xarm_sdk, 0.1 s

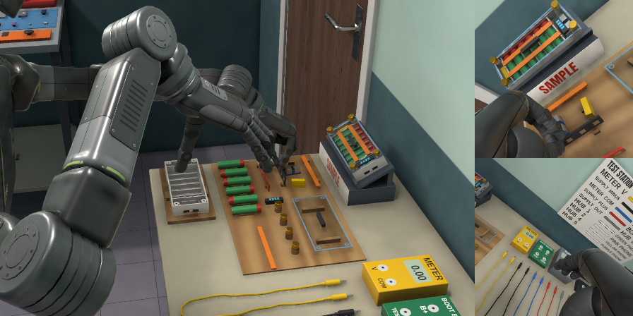R 435 -228 358, 0 0 -100, 100 0 0, 96, tips 15 -12 123, 21 106 124, 4 106 125, -13 107 122, -28 104 102. L 651 261 40, 0 0 -100, -100 0 0, 0, tips 15 -42 124, 23 -53 125, 7 -53 125, -10 -41 59, -21 -40 53. Base. Camera 300 -1028 856, 16 84 -52, 98 -19 0
right.set_servo_cartesian([434.5, -228.4, 357.9, 180.0, 0.0, 90.0])
right.set_gripper_position(850)
right.move_thumb(15.0, -12.0, 123.1)
right.move_index(21.1, 105.6, 124.2)
right.move_middle(4.0, 106.2, 125.3)
right.move_ring(-12.5, 106.7, 121.6)
right.move_little(-28.1, 104.4, 102.2)
left.set_servo_cartesian([650.8, 260.8, 39.7, -179.9, -0.1, -90.0])
left.set_gripper_position(0)
left.move_thumb(15.0, -41.9, 123.5)
left.move_index(23.1, -52.8, 125.4)
left.move_middle(6.7, -52.7, 125.1)
left.move_ring(-9.9, -40.5, 58.8)
left.move_little(-21.2, -39.9, 53.3)
base.move(0.0, 0.0, 0.0)

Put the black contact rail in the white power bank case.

right.set_servo_cartesian([434.4, -228.5, 358.0, 179.9, 0.1, 90.0])
left.set_servo_cartesian([622.4, 257.6, 69.5, -181.1, -0.4, -90.4])
left.move_thumb(20.4, -79.7, 100.7)
left.move_index(18.5, -31.6, 114.4)
left.move_middle(3.9, -33.3, 113.0)
left.move_ring(-9.6, -41.4, 57.4)
left.move_little(-21.2, -40.9, 51.3)
